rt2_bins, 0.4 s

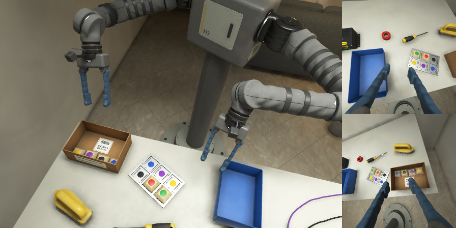R 660 -123 258, 39 40 -83, 47 -86 -19, 58. L 533 307 184, 52 8 -85, 13 -99 -1, 54. Camera 915 378 853, -51 -36 -78, -64 76 7

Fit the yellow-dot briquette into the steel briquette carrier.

0 185 118 81 102 141 124 137 109 146 133 127 124 132 143
